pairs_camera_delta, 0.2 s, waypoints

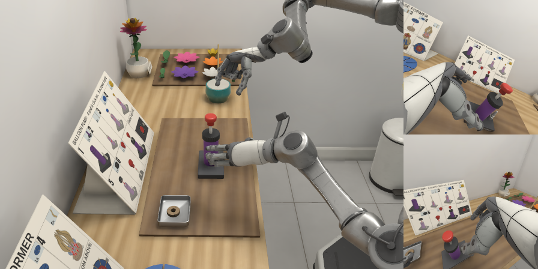R 83 -152 1292, -38 91 14, -73 -39 57, 44, tips 12 10 134, 16 92 136, 7 47 80, -11 44 71. L 78 35 1215, -31 -5 95, 93 -23 29, 104, tips 9 9 133, 25 -110 136, 6 -112 136, -11 -112 131. Base. Camera 906, -2 -82 -58

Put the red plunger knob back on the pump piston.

R: position x=+15 y=-25 z=+4 rotation rx=+0.1 ry=+0.1 rz=-0.3 grip=+14 thumb thumb_x=-2 thumb_y=-11 thumb_z=+0 index index_x=+0 index_y=+11 index_z=+0 middle middle_x=+0 middle_y=+0 middle_z=+0 ring ring_x=+0 ring_y=+0 ring_z=+0 | L: position x=+10 y=-7 z=-28 rotation rx=+0.0 ry=+0.1 rz=+0.1 thumb thumb_x=+0 thumb_y=+0 thumb_z=+0 index index_x=+0 index_y=-2 index_z=-1 middle middle_x=+0 middle_y=+0 middle_z=+0 ring ring_x=+0 ring_y=-1 ring_z=+0 | base forward=+0 left=+0 turn_left=+0.0
